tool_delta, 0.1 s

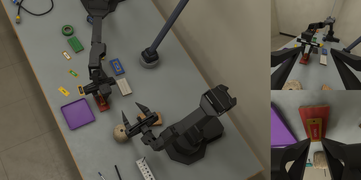R 15 1558 751, 21 87 -44, 90 0 44, 23. L 132 1394 640, -51 16 84, 83 -16 54, 66. Camera 1603, 10 88 46, 99 -11 0

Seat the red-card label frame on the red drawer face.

R500500502500500500498 L500500500500500500500
